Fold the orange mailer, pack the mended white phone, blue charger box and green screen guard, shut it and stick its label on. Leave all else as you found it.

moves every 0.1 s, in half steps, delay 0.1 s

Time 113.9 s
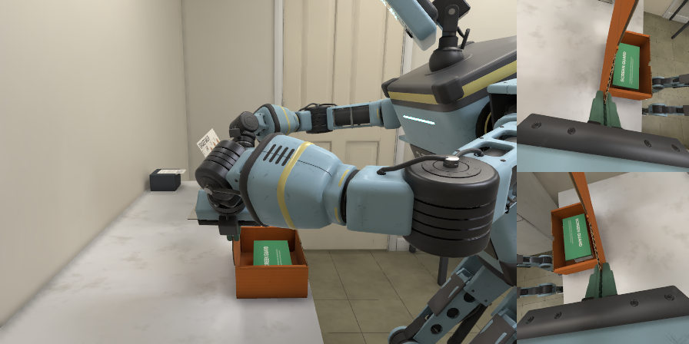C513 R487576504497577436400498503002e552535582 L487576423500577564600502497002e554536350

hold
R507500499501528501500e521486527 L510500502501472499500
R517500498500556503500 L518500502501444499500e548486446
R524500493500562503500 L527500505501438501500e549482447
R521498491500558503500 L523500506501442501500e539482463
R517500489499554501500e519496517 L518500510503446500500e526484475
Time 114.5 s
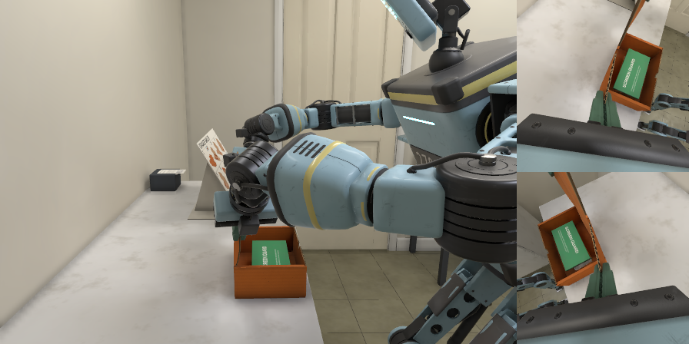C513 R490576503477576440406497533002e558532589 L491576423479576561596503528002e562534342

R516500488497552503500e511524506 L517502512503448500500e517498486
R517502486497552503500e504548496 L518504516503448500500e510526496
R516500482497556506500e496562482 L519502517504446502500e504550507
R515502478496562507500e485574464 L518506522506440503500e495574524
R513504476494566508500e471568447 L516506526507434507500e484584541
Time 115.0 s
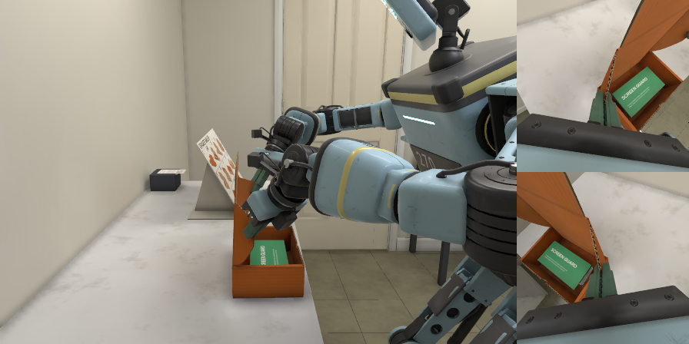C513 R495577500448574458434496575002e560539590 L496577426450574545570505571002e566537339

R512504472493570510500 L515508527508430509500
R511506471490572513500 L512508530511428512500
R509508469488572517500 L511510531514428514500
R511514471488566520500e467554399 L511514529515436519500
R515520480489542529500e490542435 L517520517514460529500
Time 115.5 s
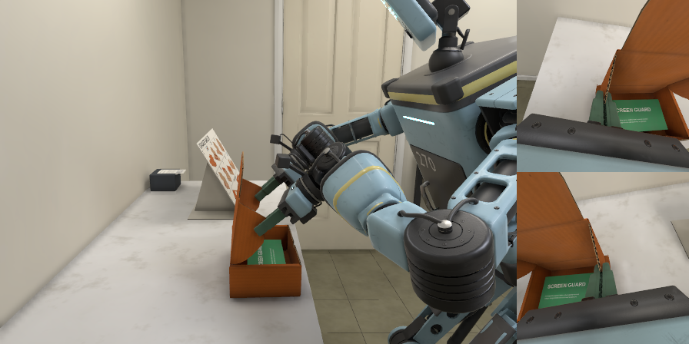C513 R498578493424565496493498600002e550556569 L500578434425565507512503599002e557557356

R520526492496516540500e512538480 L521526508508484540500
R525530501501502544500e521536502 L525532501505498545500
R524532502502498545500e523534506 L524534499503504544500
R520534503506494544500e524528508 L521534496501508544500e541528480
R515532505508492540500e521522508 L518532496499510540500e536520482
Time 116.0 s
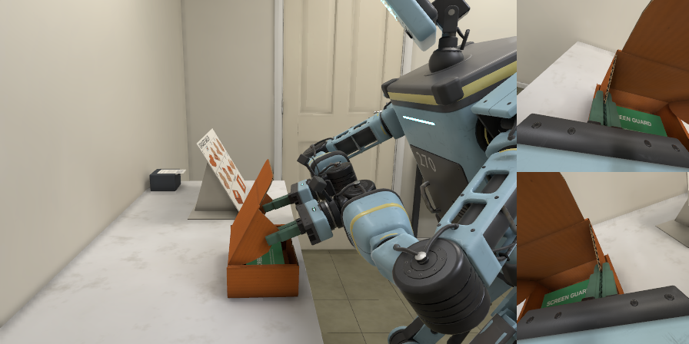C513 R503585490406534508510505599002e552566562 L504585436406534496495497600002e562570362

R510522504507494524500 L514522497499508525500e523510486
hold
hold
R497500500500502500500
hold
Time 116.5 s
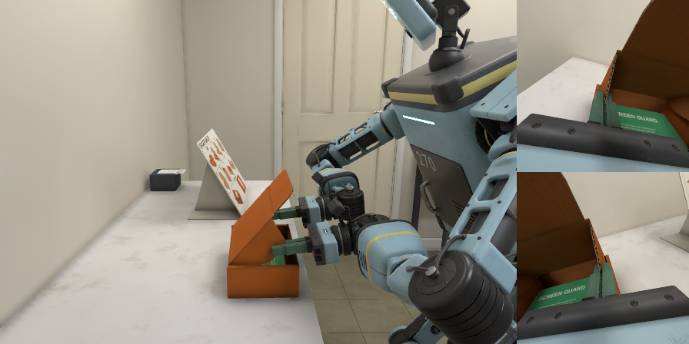C513 R506589491401515504505502600002e555569563 L507589435401516499499499600002e566572359

hold
L503502500501506499514
L509502497499508499500
L541510494
R497498500 L570516483
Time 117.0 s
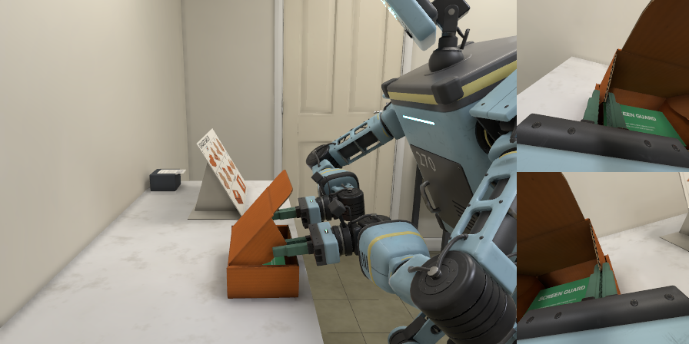C513 R506589491401516504505503600002e555569563 L508589435401516502502500600016e567572358

L556508449e542488449
L520492414496502498540e541448419
L475474410475506485540e520414417
L445460425455510471540e503404434
L439442456448516464540
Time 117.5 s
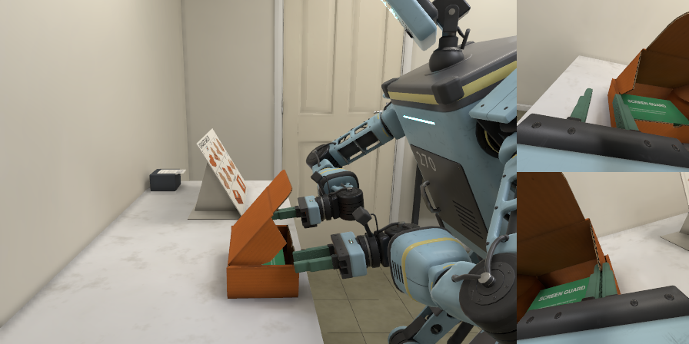C513 R505589491401516504505503600002e555569563 L516589420402521503505507600045e576563343

L448430481448520464500
L458420499453522465500
L466414516455524465500
L471410533455526465500e429410535
L475412552454530464500
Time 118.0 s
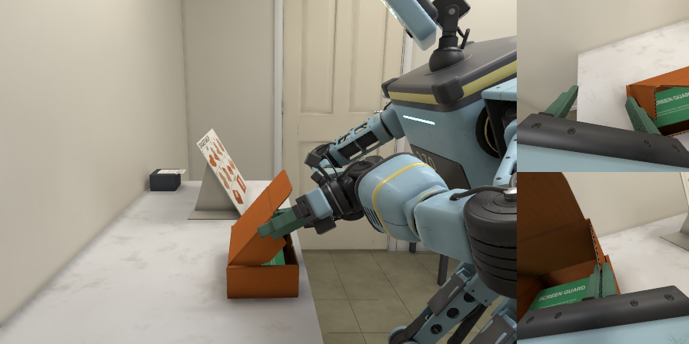C513 R505589491401516504505503600002e555569563 L503570415415552503530545584085e567540339

L479412565456536462500
L486422583457542458500
L491436597458546457500
L499466612461550457500
L503498616466554455500
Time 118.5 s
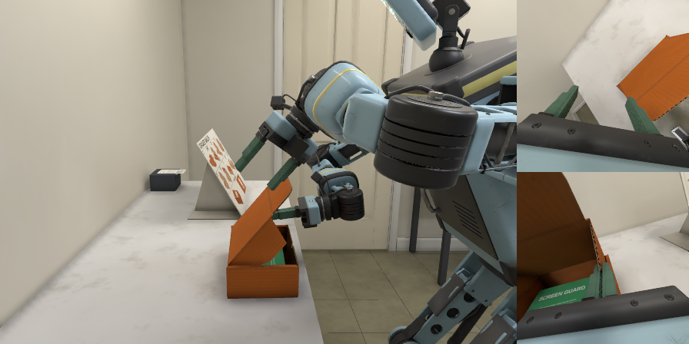C513 R505589491401516504505503600002e555569563 L498548434439579502572554544085e546517359

L508534612471554458500e455484618
L508558598479546467500
L504546557489528480500
L502520520
hold
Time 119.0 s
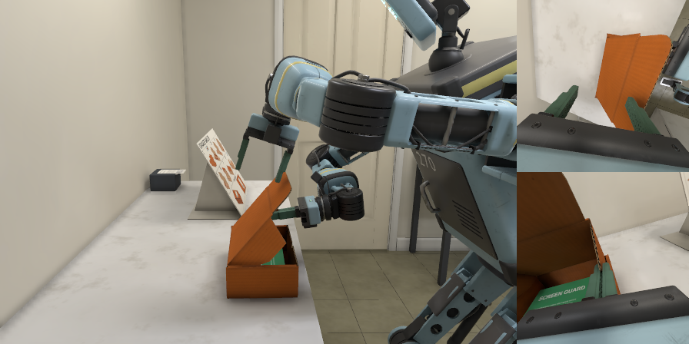C513 R505589491401516504505503600002e555569563 L499555461470595501595530498085e536514387

hold
hold
hold
L501508499500496500500
L506518500500492500500
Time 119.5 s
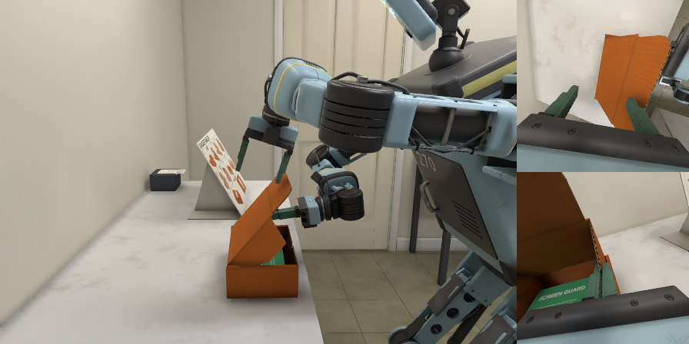C513 R505589491401516504505503600002e555569563 L499555460470595501595530498085e536514387

L514526500
L523530500
L521536499
L517544500500500500494
L517552500
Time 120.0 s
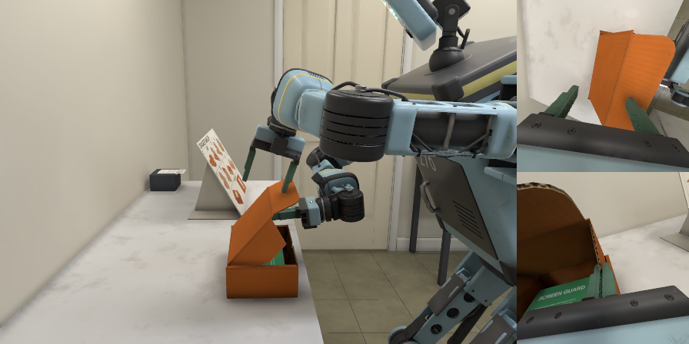C513 R506590491401515505505503600002e555569563 L503562460470595500595530501084e536517386

L516556499499500501487
L511552500
L500544500500500497486
L494542500500500477500
L490536498501500463492
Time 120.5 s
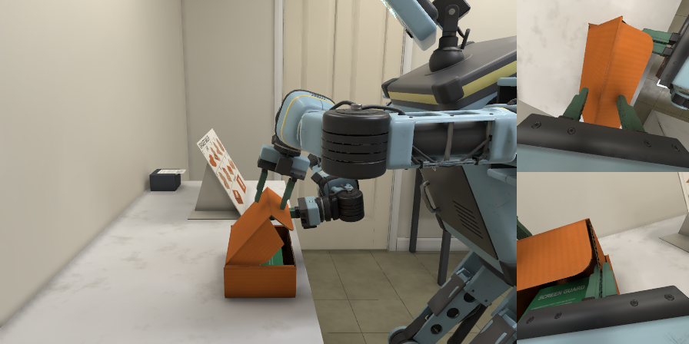C513 R505589491401515505506502600002e555569563 L506573461472596500596528501051e536524385

L492528500
L494516500499500496500e498500507
hold
L499508499
hold
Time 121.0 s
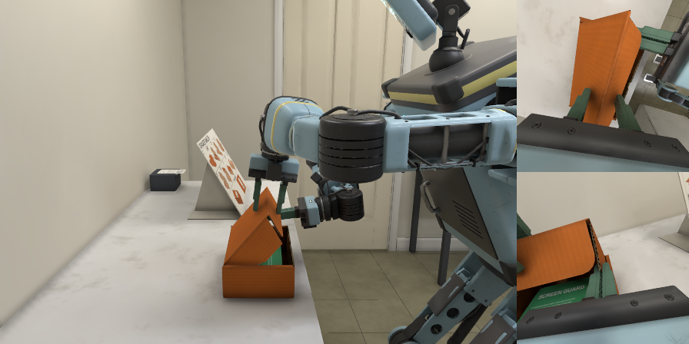C513 R505590491401516506506502600002e555569563 L504577461486599500599514501044e535526388

hold
hold
R496498501501492501514 L493508498
R498498504504486502500 L487508498
R535508508
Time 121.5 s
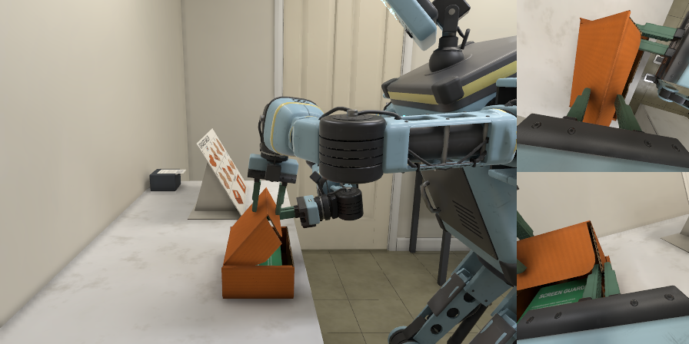C513 R505589491401516503503501600015e555568564 L503577461485599500599515501044e535526388

R568516516501496501500e522516517 L494506500500500503490
R557510551e530498549 L496508498501500510500
R522492587e536466584 L497510500500500520493
R487462593e532440591 L506522500498500532500
R464434578e525426581 L517532500499500540500
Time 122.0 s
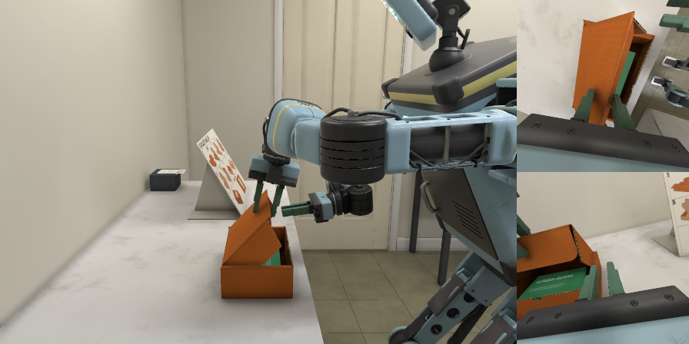C513 R515589504401515499499500600016e561566576 L503578461475597500597525501032e535526387

R455422571e525420573 L521538499501500541500
R458426566e528426564 L518538499501500535507
R474454542 L520538500500500520500
R491484514 L520534500500500503507
L520528500500500480500
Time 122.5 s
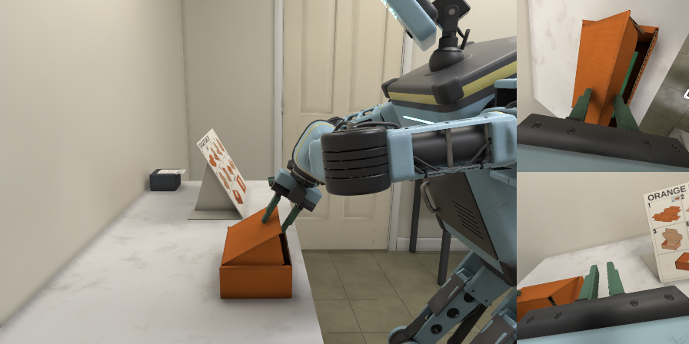C513 R507573519401515499499500600016e568548593 L508588461449586500586551500046e536531385

L516518499499500465497
L510508499501500472500
hold
hold
L503502500
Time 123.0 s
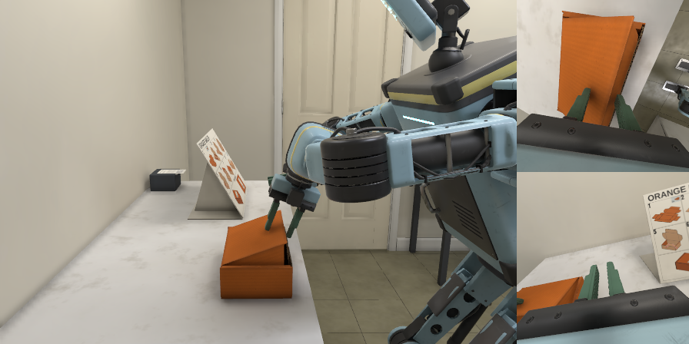C513 R506573519401515500500500600016e568548593 L511590461465594500594535501045e536533385

hold
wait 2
L517512500501500475521
L533522499500500453500
L524524499500500453500
L511526500499500465500
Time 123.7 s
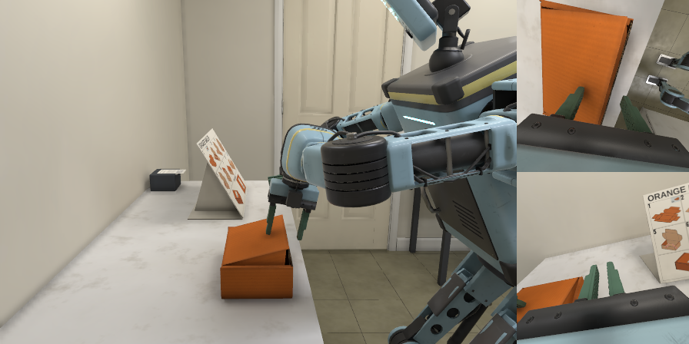C513 R507573519401515500500500600016e568548593 L515593461485599500599515501066e536534385

L506530500500500477500
L504530499500500486500e501512507
L503520500
hold
hold
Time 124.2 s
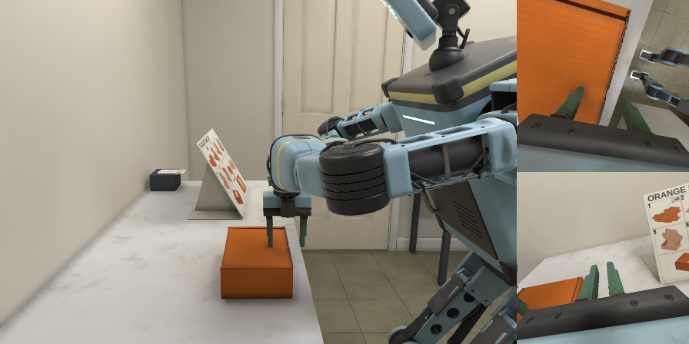C513 R507573519401515500500500600016e568548593 L516599461500600500600500501066e537538387

hold
R473462492529484489514 L500456500
R449426485556470480500 L502410496
R455416482566462479500 L517396481
R472428480564456480500e501402516 L539412463
R485434481563452484500e510406516 L546416453e511454448
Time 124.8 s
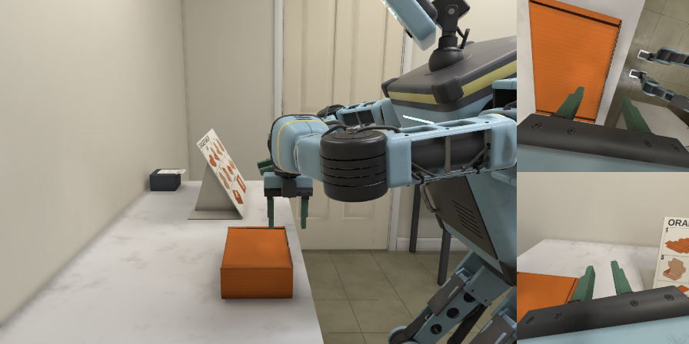C513 R499561516405529489480470593030e567534596 L518584459500600500600500501066e536531385

R493438481563450487500 L548416451e514452448
R500440483558448488500 L548418454e515454455
R506440483555446491500 L548422454e518460452
R507436485550446494500 L545424454e519460459
R507428485545446495500 L542428457
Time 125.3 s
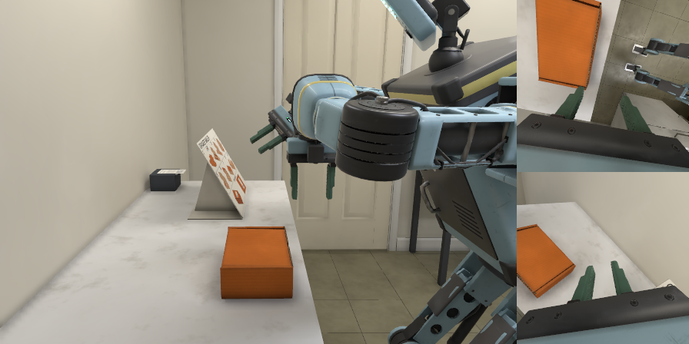C513 R498544511420551469440435546030e570512599 L531562447500600500600500501066e540520372

R506444489533460496500 L532448470
R504476493516480499500 L514478486
R501498499
L499500501
hold
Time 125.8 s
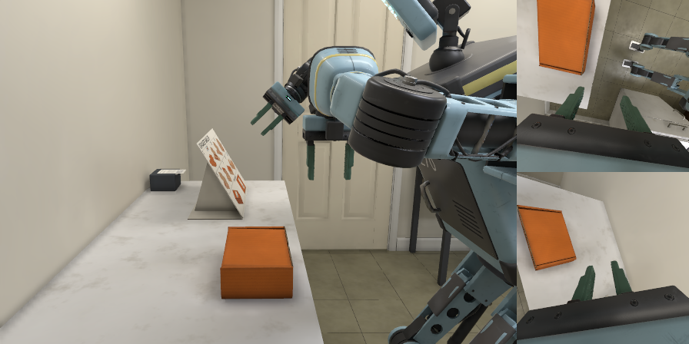C513 R499533508432561461430429511030e572502598 L537552440500600500600500501066e543514366

hold
hold
R501502499
hold
hold
hold
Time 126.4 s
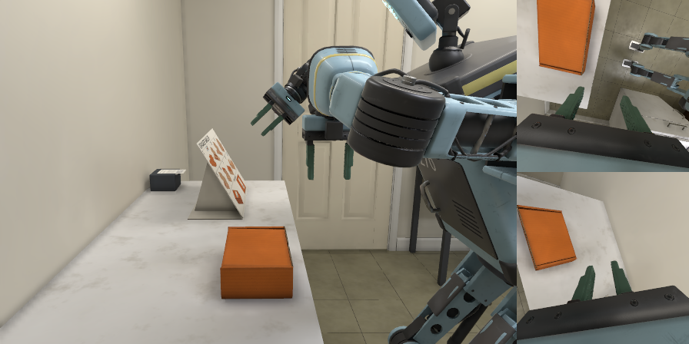C513 R499533508432561461430429511030e572502598 L537552440500600500600500501066e543514366

hold
B501498500
B501496500
B501494501
R500500503 B502492501
B502490501
B503488501
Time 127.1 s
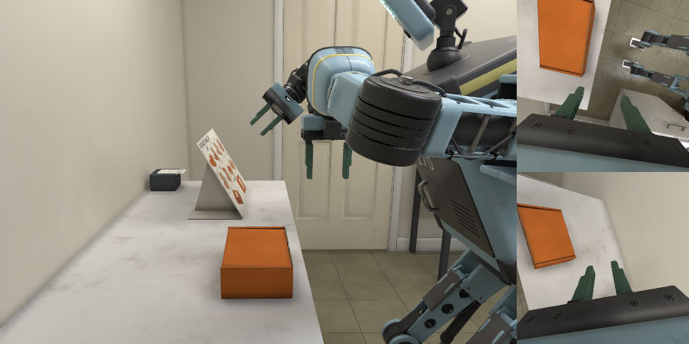C513 R499533511432561460430429511030e571502600 L537552442500600500600500501066e542514368

B503486502
B503484502
B504482502
B504481502
B505479503
